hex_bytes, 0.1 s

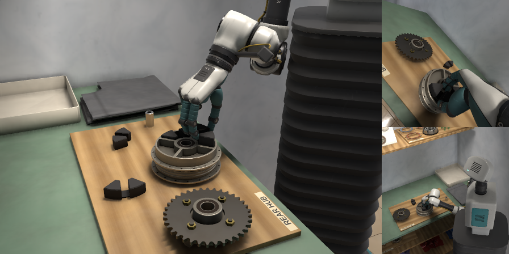R 25 378 761, 0 100 0, -77 0 -64, 29, tips 15 25 124, 24 71 125, 7 66 125, -10 43 56, -22 42 51. Base. Camera 471, 0 44 90, 100 0 0

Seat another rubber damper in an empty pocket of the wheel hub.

800800800800800800D857E670385F80786181880A88383F800800800800800800800800800
